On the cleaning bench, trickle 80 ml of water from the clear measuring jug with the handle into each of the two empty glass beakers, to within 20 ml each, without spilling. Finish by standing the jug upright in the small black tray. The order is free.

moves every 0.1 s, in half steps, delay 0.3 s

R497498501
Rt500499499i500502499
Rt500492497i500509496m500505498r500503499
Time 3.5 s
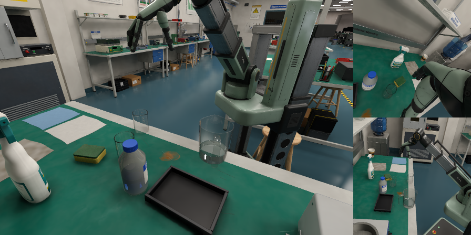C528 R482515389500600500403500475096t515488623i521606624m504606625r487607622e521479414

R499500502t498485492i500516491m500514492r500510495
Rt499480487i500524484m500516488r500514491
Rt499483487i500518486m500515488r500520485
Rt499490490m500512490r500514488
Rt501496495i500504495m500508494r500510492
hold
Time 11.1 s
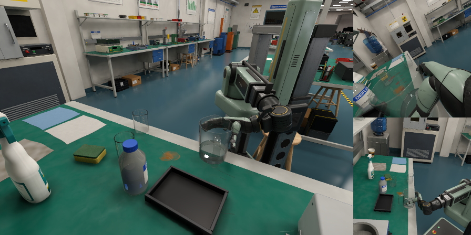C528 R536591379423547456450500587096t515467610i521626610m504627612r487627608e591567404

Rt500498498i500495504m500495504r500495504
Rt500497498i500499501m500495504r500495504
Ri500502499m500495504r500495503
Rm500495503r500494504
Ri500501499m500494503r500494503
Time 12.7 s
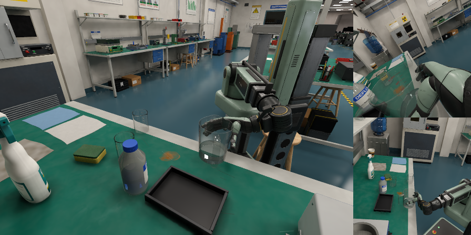C528 R536591379423547456450500587096t515468611i521621615m504603625r488603622e591567404

Rt503535508m500485500
Rt501538505i500481505m500476498r500498500
Rt500541504i500485505m500475498r500494500
Ri500485505r500492500
hold
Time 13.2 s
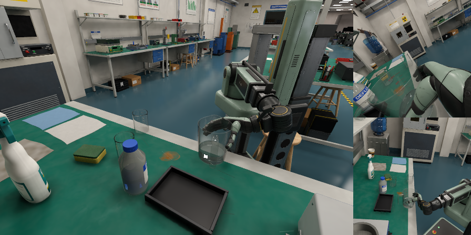C528 R536591379423547456450500587096t516483621i520604621m504601626r488607622e591567404

Rt499541503
hold
R496498501
R487488494496498501500t498540503m501475498r500493501
R476474483491494501500
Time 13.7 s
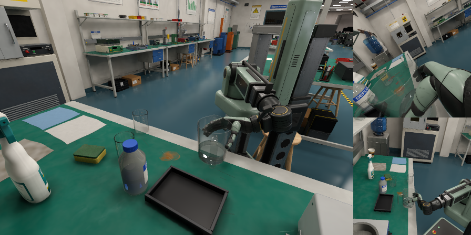C528 R536591379423546456450500587096t516484621i520605622m504600626r488599622e591567404

R462456470486490504500
R448438459479486506500t497538503m501472498r501492501
R437426449473482510500
R430424444468478512500
R427428441468474512500
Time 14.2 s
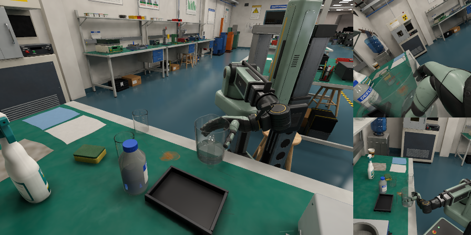C528 R533588377424544452448503585096t516485622i520606622m503602625r487600622e589566403

R428438444468472512500t497537503m502471498r501491501
R433452448469470511500
R438466451469468511500
R443478455470468509500t497536503i500484504m502470498r501490502
R448486459469466504500
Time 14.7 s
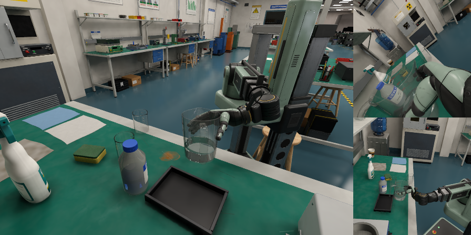C528 R521574365430529434435514575096t514485622i520606622m503602625r487600621e579559403

R455492465470464502500
R461496472472464501500
R467498478472462501500t499534503
R474498485473462499500
R477498492475460498500
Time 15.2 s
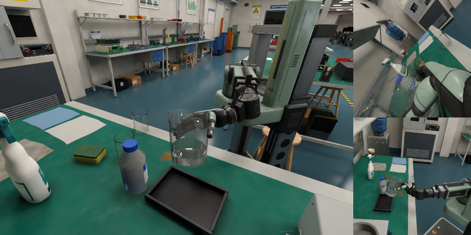C528 R510569355446511416420524555096t513486622i521606622m503603626r487601622e567560406

R482496498476460496500
R486494504479460495500t499533503i499485504
R490494509480458495500
R494492513481458494500
R494490517484456492500
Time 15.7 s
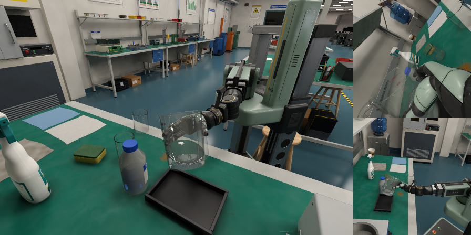C528 R505568350470495405409532527096t513486622i521606622m503603626r487601622e557564414

R494490519486456491500
R491492520491456490500
R486492523495458490500t500532503i499486503m502468498r501489502
R479492525499458489500
R468490527502460488500
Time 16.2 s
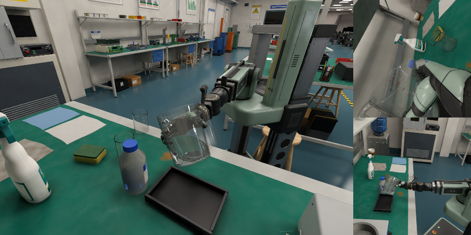C528 R505566352498484401407537495096t513486622i520606622m503603626r487601622e547565423

R456486529504460489500
R442484533506464489500
R430484537509466492500
R419484544511468493500
R414486549513472494500
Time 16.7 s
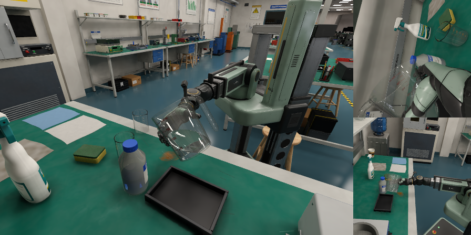C528 R502565356525482405415543469096t515486622i520606622m503603626r487601622e532564431

R413490551513476494500
R418494548513480494500i500487504r501488502
R433502541510486495500
R449508531508490496500
R468512519
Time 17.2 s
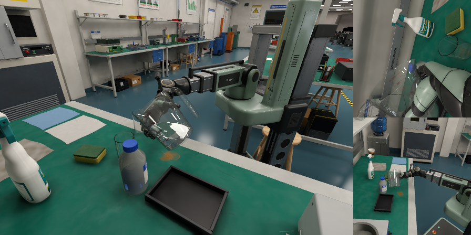C528 R488563365544487411426550456096t515486622i520606621m504603626r487601622e508558436

R482514511
R492510506
hold
hold
hold
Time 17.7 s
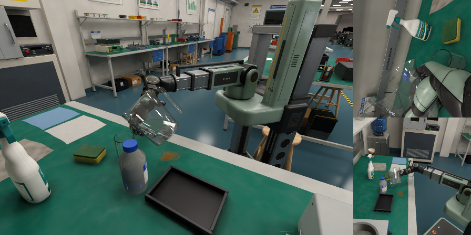C528 R478565371550491414430554453096t515486622i520607622m504603626r487601622e496558440

hold
hold
hold
R502496501
hold
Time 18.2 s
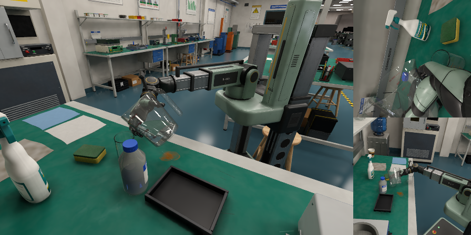C528 R478566371550491414430554453096t515486622i520607622m504603626r487601622e496558440

Rt497532503m501468498
hold
R499498502
hold
hold
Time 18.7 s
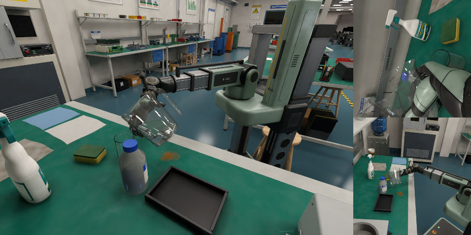C528 R478566371550491414430554453096t515486622i520607622m504603626r487601622e496558440

R500506500496504494500
R500514500493508489500
R501528498489512482500
R499534497486516478500
R499534496483518475500
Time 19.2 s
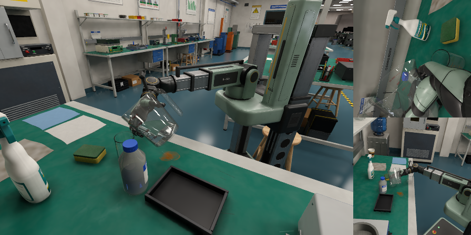C528 R478566371550490414430554453096t515486622i520607622m503603626r487601622e496559440

R498524493483520475500
R498514495486514478500
R499506497491508482500
R497500501494504487500
R499496502495502490500
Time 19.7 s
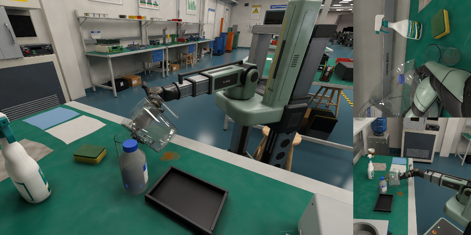C528 R478572370539476411433559455096t514486622i520607622m503603626r487601622e500568440

R499494502496500492500
R499496502496500492500
R497496501496500492500
R497498501496500492500
R497496501496500492500
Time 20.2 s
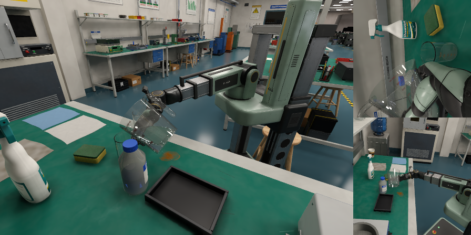C528 R477572369533469411437563455096t514486622i520607622m503603626r487601622e502570440

hold
R499496502496500494500
R499496502498500495500
R497498501498500493500
R497498501498500493500
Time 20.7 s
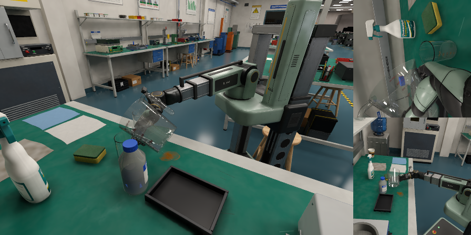C528 R477572369531465412440565453096t515486622i520607622m503603626r487601622e502571440

hold
R499498502498500495500
R499496502498500495500
hold
R499496502497500497500
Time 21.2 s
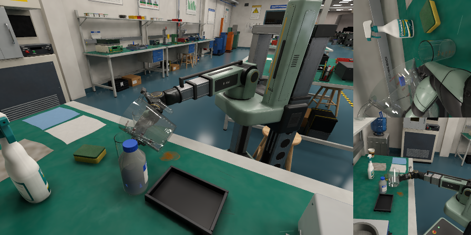C528 R477572370530463412443567453096t515486622i520607622m503603626r487601622e502571440

R498496499497500497500
hold
R498496499499500497500
R499496502499500497500
hold
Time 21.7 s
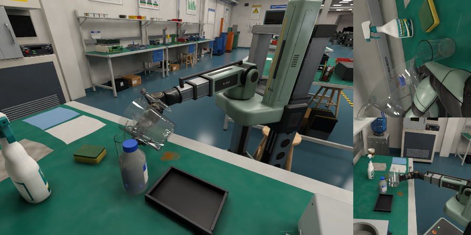C528 R476572370529461413444567452096t515486622i520607622m503603626r487601622e502572440

hold
hold
hold
hold
hold
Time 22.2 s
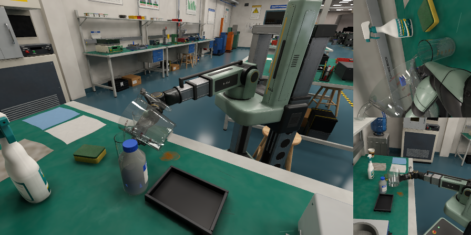C528 R476572370529461413445568451096t515486622i520607622m503603626r487601622e502572440

hold
hold
hold
hold
R499496502499500497500
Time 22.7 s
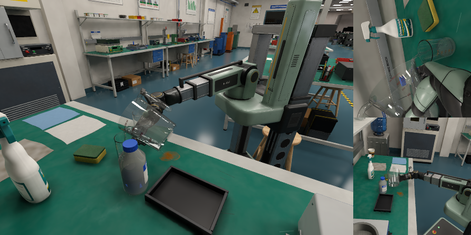C528 R476572370529460413445568451096t515486622i520607622m503603626r487601622e502572440

hold
R497496501498500495500
R497496501498500495500
R497496501498500495500
R499496502498500495500
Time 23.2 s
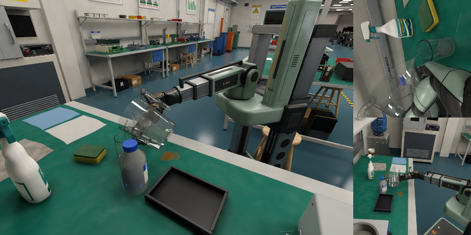C528 R476571370528460413445568451096t515486622i520607622m503603626r487601622e502572440

hold
hold
hold
hold
hold
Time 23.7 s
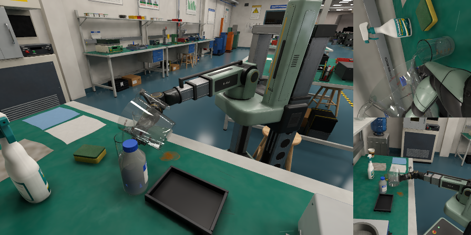C528 R476571370527458413447569450096t515486622i520607622m503603626r487601622e501572440

hold
hold
hold
hold
hold
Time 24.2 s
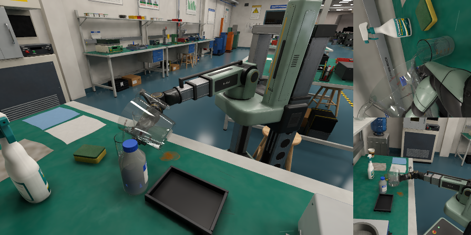C528 R476571370527458413448569450096t515486622i520607622m503603626r487601622e501572440

R500494500504500508500
R503490499507500515500
R503490499509500524500
R504490501511500529500
R504484514510498527500
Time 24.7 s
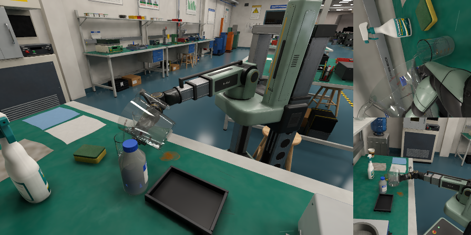C528 R476571370527459413447569450096t515486622i520607622m503603626r487601622e501572440

R506476532511494525500
R508472558509490522500
R509470579507484522500
R511472603507480523500
R512476618506476521500
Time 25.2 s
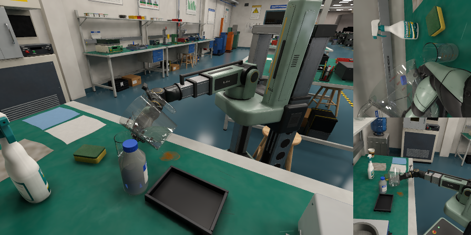C528 R477569371535470411436562455096t515486622i520607622m503603626r487601622e502567441

R513480629503474516500
R513482634502478507500
R513488629499484497500
R512494620496494488500
R511500605495504484500
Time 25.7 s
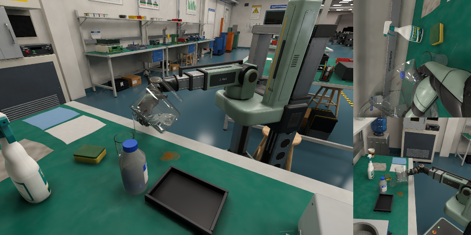C528 R480565388548481414433555450096t515486622i520607622m503603626r487601622e499561457

R509508590494512485500
R509512573497516490500
R508514556498516495500
R507510536499512497500
hold
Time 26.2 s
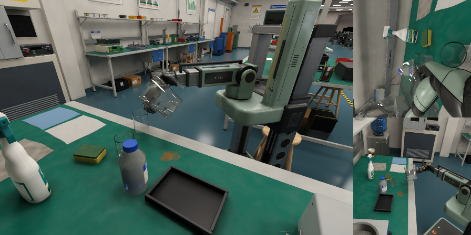C528 R482564414551478417438557447096t515486622i520607622m503603626r487601622e500562475

hold
hold
hold
hold
hold
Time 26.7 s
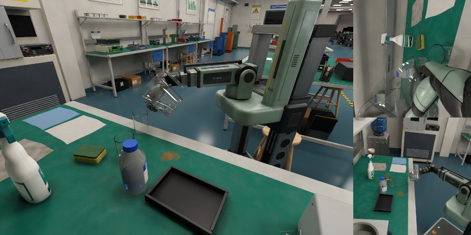C528 R483566421544476414435558451096t515486622i520607622m503603626r487601622e506564481

hold
hold
R498504499498500495500
R497510501497500490500
R497520501494500485500
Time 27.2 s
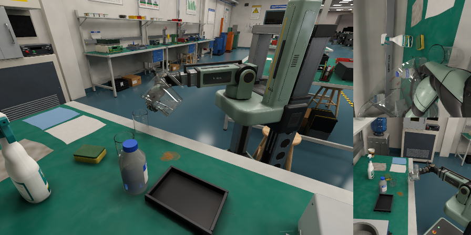C528 R483566421544476413435558451096t515486622i520607622m503603626r487601622e506564481

R497528501494500481500
R497526501493500478500
R497520503493500477500
R497510503494500481500
R497504501495500484500
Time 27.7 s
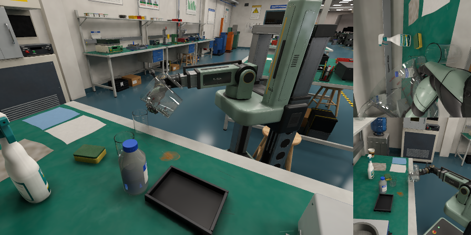C528 R483569421542471414439561449096t515486622i520607622m503603626r487601622e506567482

R497500501496500488500
R497498501497500490500
R497496501497500490500
R497496501497500490500
R498496499497500490500
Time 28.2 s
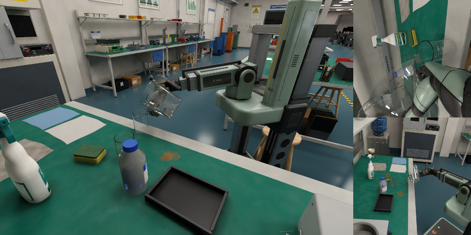C528 R482572421538463415447566447096t515486622i520607622m503603626r487601622e505571482

R498496499496500492500
R498494499496500492500
R497494501496500492500
R497494501498500493500
R497496501498500493500
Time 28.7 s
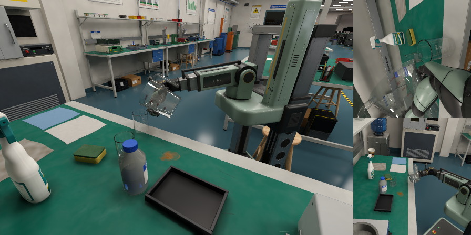C528 R482571422536459416451568446096t515486622i520607622m503603626r487601622e505571482

R497496501498500493500
R497498501498500493500
R497498501498500493500
R497498501498500495500
R497496501498500495500
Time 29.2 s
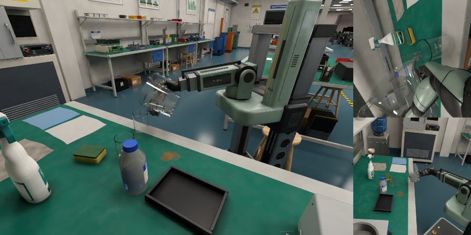C528 R482570422534456417454570445096t515486622i520607622m503603626r487601622e505572482

R498496499498500495500
hold
R498498499499500496500
R497498501499500496500
hold
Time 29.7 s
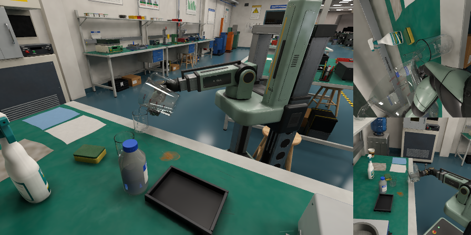C528 R481570422532454417457570444096t515486622i520607622m503603626r487601622e504572482

R499496502499500497500
hold
hold
hold
hold
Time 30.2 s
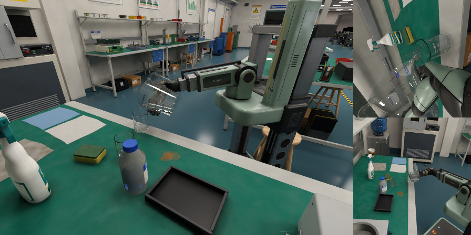C528 R481570422531453418458571444096t515486622i520607622m503603626r487601622e504572482

hold
hold
hold
hold
hold
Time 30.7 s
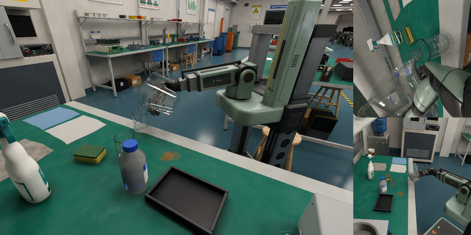C528 R481570422531453418459571443096t515486622i520607622m503603626r487601622e504572482

hold
hold
hold
hold
hold
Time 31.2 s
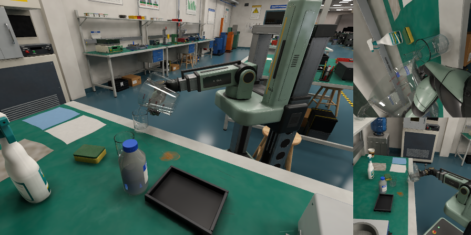C528 R481570422531453418459571443096t515486622i520607622m503603626r487601622e504572482

hold
hold
hold
hold
hold
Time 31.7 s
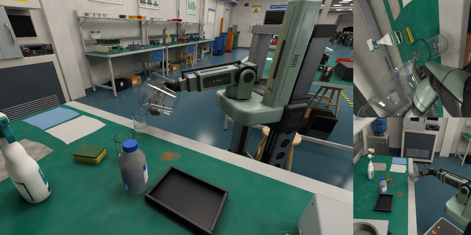C528 R481570422531452418459571443096t515486622i520607622m503603626r487601622e504572482

Rt496532503i501486504
hold
hold
hold
R501494498502500507500
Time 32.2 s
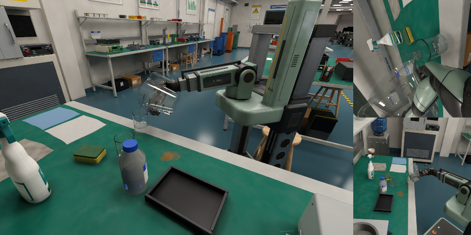C528 R481570422531452418459571443096t515486622i520607622m503603626r487601622e504572482

R503492499504500514500
R505490498507500523500
R505490498508500526500
R503484491506500521500
R500478483503502516500
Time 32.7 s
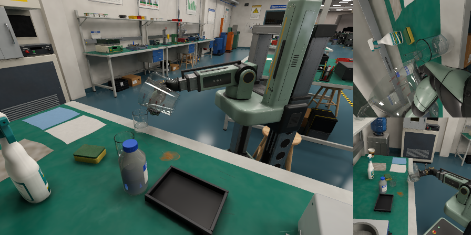C528 R481570422532454417456570444096t514486622i520607622m503603626r487601622e504571482

R496474469501502515500
R494470456500502519500
R494468439500502523500
R495470422502504530500
R501472405503504535500
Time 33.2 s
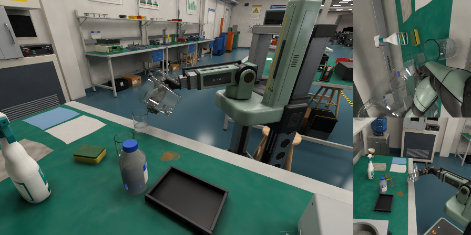C528 R482567419538462415446565447096t514486622i520607622m503603626r487601622e505568480

R505472394502506539500
R512476384500506542500
R516478379502506545500
R524482375502506543500t497532503r500489502
R530488375503508541500
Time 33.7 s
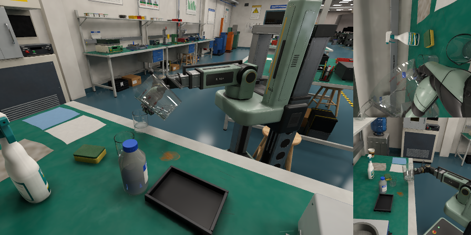C528 R482562404543472414433554449096t514486622i521607622m503603626r487601622e505563468

R538494376502510539500
R545498380502512537500
R551504387502514532500
R553510395501516528500
R553514406502520524500
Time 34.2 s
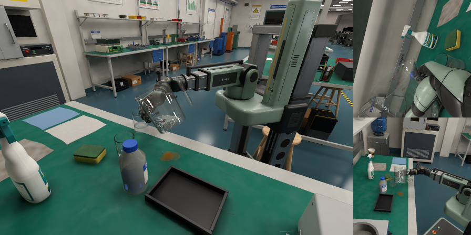C528 R487560379545487412418532453096t514486622i520607622m503603626r487601622e510560448

R549516418502522520500
R544516428503526516500
R537516436502528513500
R527512446502532511500
R519510451505534510500
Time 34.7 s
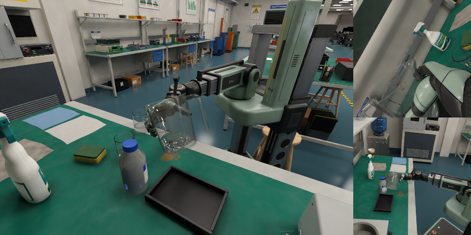C528 R496562358537497407408515463096t514486622i520607622m503603626r487601622e522562432

R510506459506536508500
R502500463506538508500
R496498469508540507500
R495498471511540504500
R496500475515540501500
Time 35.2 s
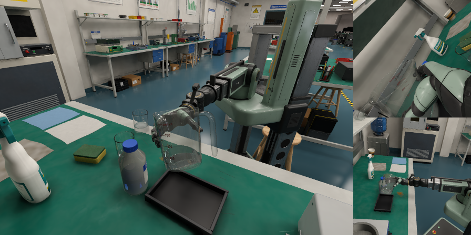C528 R501565346516501401402507484096t514486622i520607622m503603626r487601622e536564420

R500504477517538500500
R505510480520536498500
R510516482522534497500
R517522487523530495500
R523526489523526493500
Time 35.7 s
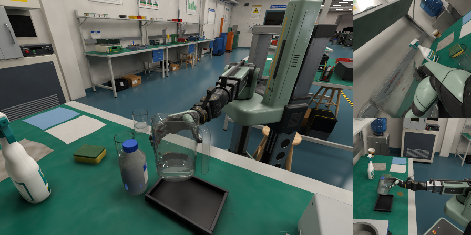C528 R499565340488510401401504512096t514486622i520607622m503603626r487601622e545562409

R528530493523522493500
R530530493523518495500
R529530495520514496500
R527528496516510497500
R524526498513506498500
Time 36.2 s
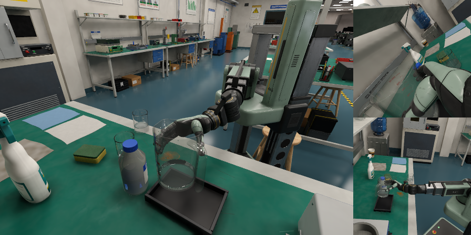C528 R502571338469525408406503533096t514486622i520607622m503603626r487601622e554560399

R522520499511504498500
R515514501
hold
hold
R499498502
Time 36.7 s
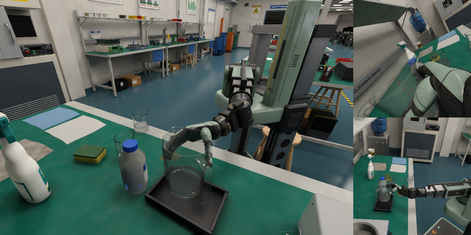C528 R507577337463536414408501540096t514486622i520607622m503603626r487601622e560561394

hold
hold
hold
hold
R497496501
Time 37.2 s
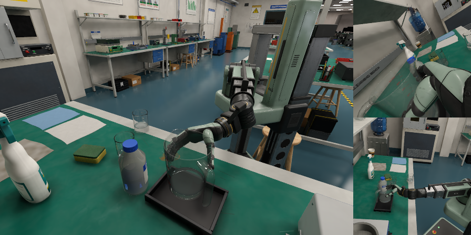C528 R508578337463538415409500540096t514486622i520607622m503603626r487601622e561561394

hold
hold
R497498503
R499500504
R499502502
